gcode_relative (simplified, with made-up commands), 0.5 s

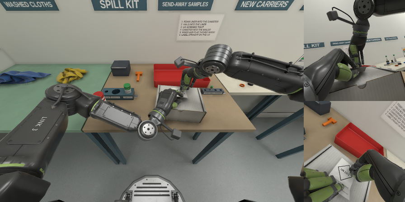R 507 -155 930, 0 10 -100, 100 2 0, 0, tips 14 40 124, 22 49 125, 4 50 125, -12 51 122, -27 53 109. L 445 -133 930, 58 -69 -43, -56 4 -83, 0, tips 16 -41 124, 17 -52 125, 6 -45 62, -10 -43 56, -22 -42 50. Base. Head 0 46. Camera 103 -1 1259, 69 0 -72, 0 -100 0

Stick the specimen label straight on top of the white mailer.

T1 G91 G1 X0.7 Y4.1 Z-13.8
T1 M100 (thumb) 1.2 12.3 -5.2
T1 M100 (index) -0.5 -5.8 -2.6
T1 M100 (middle) 0.1 -3.1 -1.4
T2 G91 G1 X-0.7 Y-0.3 Z0.2
T2 M100 (thumb) 0.7 5.1 1.2
T2 M100 (index) -1.0 -6.8 2.5
